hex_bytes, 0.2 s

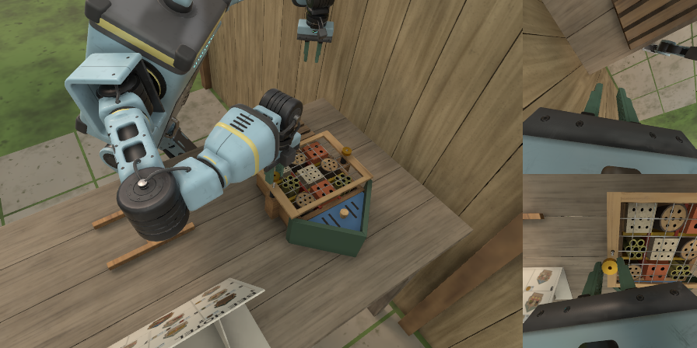R 49 664 541, 0 100 -1, 72 1 70, 25. L 187 650 1049, 1 100 0, -99 1 14, 26. Base. Camera 1651, 2 77 63, 100 -2 0

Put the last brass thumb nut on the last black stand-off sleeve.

81E81B8027EA7ED7ACD74800800800800800800C27800800800
